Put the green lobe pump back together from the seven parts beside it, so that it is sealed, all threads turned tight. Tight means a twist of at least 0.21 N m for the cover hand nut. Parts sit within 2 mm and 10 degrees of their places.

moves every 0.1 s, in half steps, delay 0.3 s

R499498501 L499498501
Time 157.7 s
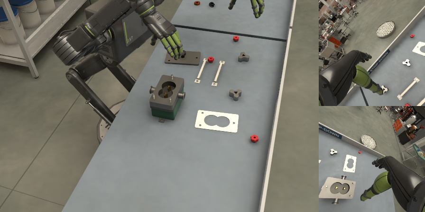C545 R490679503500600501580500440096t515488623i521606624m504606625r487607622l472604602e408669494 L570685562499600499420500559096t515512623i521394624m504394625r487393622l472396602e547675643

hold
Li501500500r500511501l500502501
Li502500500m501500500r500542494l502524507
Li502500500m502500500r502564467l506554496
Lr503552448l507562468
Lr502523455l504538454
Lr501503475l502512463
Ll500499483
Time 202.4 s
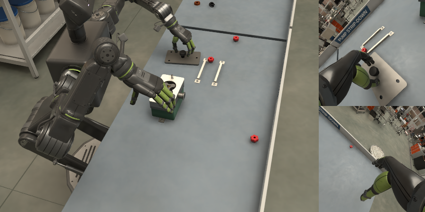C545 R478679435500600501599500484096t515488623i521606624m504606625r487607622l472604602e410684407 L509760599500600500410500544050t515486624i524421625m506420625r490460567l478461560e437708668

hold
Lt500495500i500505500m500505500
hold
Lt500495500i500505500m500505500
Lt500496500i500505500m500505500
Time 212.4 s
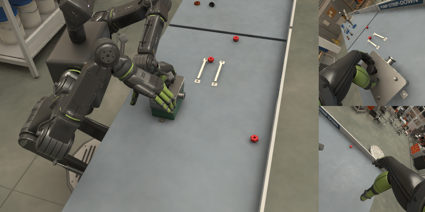C545 R478679435500600501599500484096t515488623i521606624m504606625r487607622l472604602e410684407 L487736515498600505441503419047t515483624i524422625m506421625r490460563l480464561e483670563

hold
Lr500500501
Ll500499499
hold
L499494501
L499480501
L501466504499494499500
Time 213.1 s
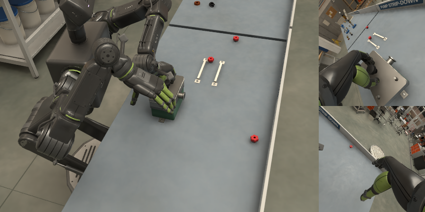C545 R478679435500600501599500484096t515488623i521606624m504606625r487607622l472604602e410684407 L487736515498600505441503419045t515483625i524423625m506424625r490460566l479461560e483670563

L509450517499486499500
L519440532499478499500e490470527
L536458555499472499500e496470544
L553488575499470499500e495468554
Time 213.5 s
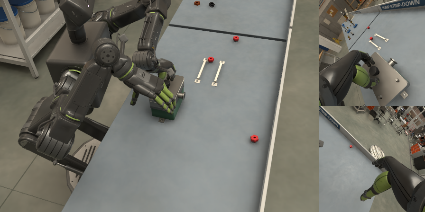C545 R478679435500600501599500484096t515488623i521606624m504606625r487607622l472604602e410684407 L488730516499600505446503416044t515483625i524423625m506424625r490460566l479461560e482667565

L558510583499468499500e486464551
L557520582499468499500e483468540
L556526580500468497500e497490540
L554530579500470497500e516512544
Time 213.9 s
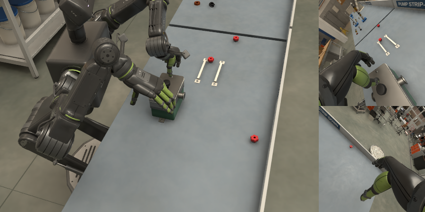C545 R478679435500600501599500484096t515488623i521606624m504606625r487607622l472604602e410683407 L499726530498600503466503406044t515483625i524423625m506424625r490460566l479461560e480659577

L556532578499470499500e523522545
L557532579499468499500e521526544
L554534579500468497500e519528541
L553534578500470497500e519530538
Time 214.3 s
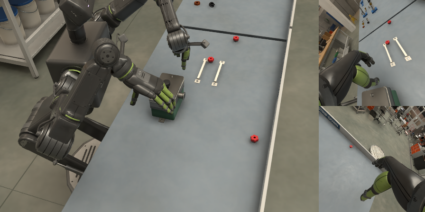C545 R478679435500600501599500484096t515488623i521606624m504606625r487607622l472604602e410683407 L511733547499600502489502401044t515483625i524423625m506424625r490460566l479461560e483660587

L554532576500470497500e519530535
L556532578499470499500e519532532
L556534578499470499500e519542535
L554534576497470497500
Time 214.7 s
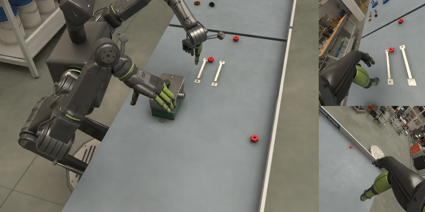C545 R478679435500600501599500484096t515488623i521606624m504606625r487607622l472604602e410684407 L524741564499600502513502401044t515483625i524423625m506424625r490460566l479461560e487667596

L551532573499470499500
L547530566500472497500
L534528551500474497500
L521522532499478499500
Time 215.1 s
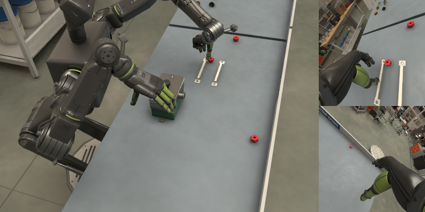C545 R478679435500600501599500484096t515488623i521606624m504606625r487607622l472604602e410684407 L537749581499600501536501407044t515483625i524423625m506424625r490460566l479461560e491676602

L509512517
hold
L499498501501500499500
hold
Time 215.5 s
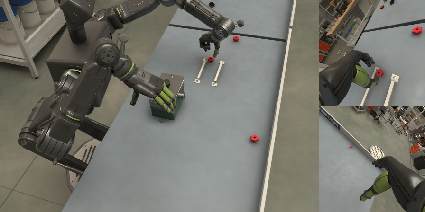C545 R478679435500600501599500484096t515488623i521606624m504606625r487607622l472604602e410684407 L542754589499600500550500413044t515483625i524423625m506424625r490460566l479461560e493683603

L499500501
L499510499
L499522499499502499500
L499528499
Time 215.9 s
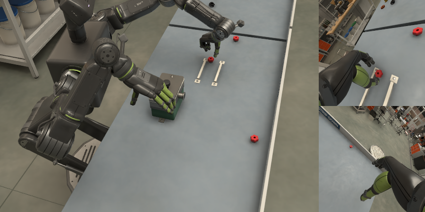C545 R478679435500600501599500484096t515488623i521606624m504606625r487607622l472604602e410684407 L542754589500600501550501413044t515483625i524423625m506424625r490460566l479461560e493683603

L500530500
L500526500500502500500
L499522501
L499512501
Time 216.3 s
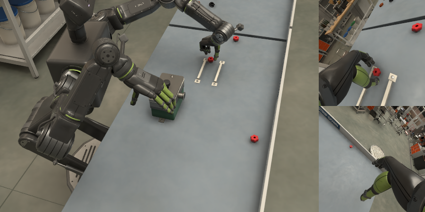C545 R478679435500600501599500484096t515488623i521606624m504606625r487607622l472604602e410684407 L542760588500600500549500413044t515483625i524423625m506424625r490460566l479461560e494686603

hold
hold
Lt500494499i500505500m500504500
hold
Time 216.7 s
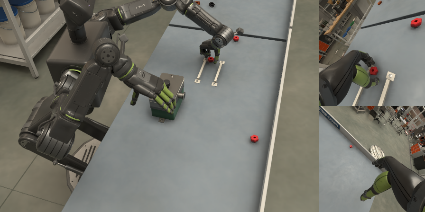C545 R478679435500600501599500484096t515488623i521606624m504606625r487607622l472604602e410684407 L542763588500600501548500413044t515483625i524423625m506424625r490460566l479461560e495687602

Lt500495500m500504500
Lt500497500i500505500m500504500
Lt500497500m500504500
Lt500496500i500504500m500504500
Li500505500m500504500
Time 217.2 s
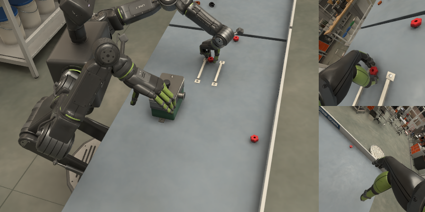C545 R478679435500600501599500484096t515488623i521606624m504606625r487607622l472604602e410684407 L542763588500600500548500413033t515477624i524429625m506429625r490460566l479461560e495687602

Lt500497500m500504500
Lt500501500i500502500m501500500
Lt501488497i499504499m500504498r500500499l500499498
Lt502475492i498510497m500510496r500500497l501500497
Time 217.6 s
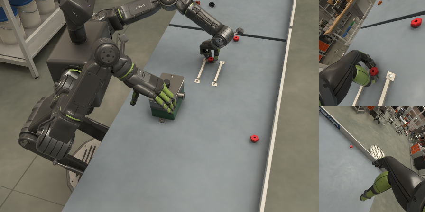C545 R478679435500600501599500484096t515488623i521606624m504606625r487607622l472604602e410684407 L542763588500600501548500413027t515475624i524434625m506433625r490460566l479461560e495687602

Lt503466487i498515495m499515494l501500497
L499496501t503469488m499515494r500500497l501500497
L499488501500504500500t503469488i498517494m499517493r500500497
L497476500500510500500r500500497l500500497e494480500
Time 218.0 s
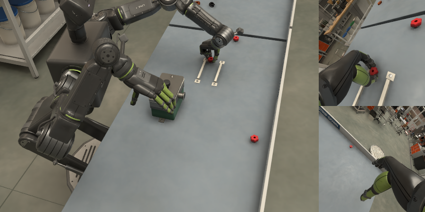C545 R478679435500600501599500484096t515488623i521606624m504606625r487607622l472604602e410684407 L542763588500600500549500413023t516471624i524435625m506433625r490460564l479461558e495687602

L490460496500512500500r500500497e489466503
L482446485500512500500i497514495r500500497l500500498e486460503
L466444466500510500500t503469487l500499498e484458499
L450448448500506500500r500499498
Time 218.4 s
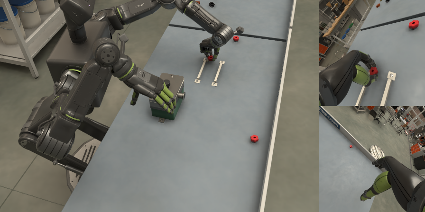C545 R478679435500600501599500484096t515488623i521606624m504606625r487607622l472604602e410684407 L542759587500600501543500410021t516471624i525436625m506433625r490460560l479461554e494683603

L440454438500506500500
L439460434499506501500i497515495r499499498l500499499
L439464434499506501500
L437464435
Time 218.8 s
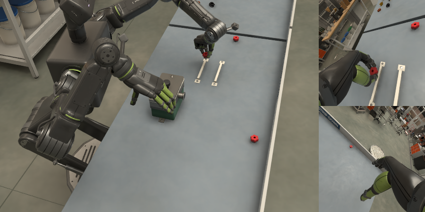C545 R478679435500600501599500484096t515488623i521606624m504606625r487607622l472604602e410684407 L532747576501600501537500407021t516471624i525436625m506433625r491459558l479460552e490674602

L437464435500504500500r500498499l500499499e480460458
L439462434500506500500e467442439
L439462434500506500500e456436431
L437464435499506501500e453442431
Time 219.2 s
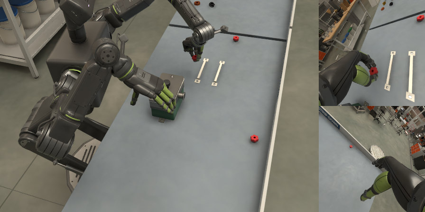C545 R478679435500600501599500484096t515488623i521606624m504606625r487607622l472604602e410684407 L519739561501600500534500406021t516471624i524436625m506433625r490459556l478459551e487667595

L439464437499506501500e450452434
L440466435e452460435
L442470437500504500500e453468437
L445476442500506500500e454476444
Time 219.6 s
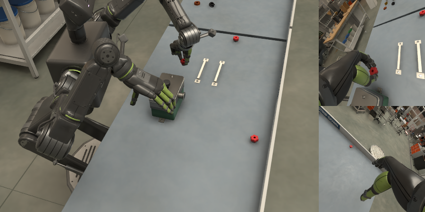C545 R478679435500600501599500484096t515488623i521606624m504606625r487607622l472604602e410684407 L505731546501600500529500404021t516471624i524436625m505433625r490457556l478458551e476654580

L457486455499504501500e464486456
L470492470e476492468
L484496487e487496482
L496498499
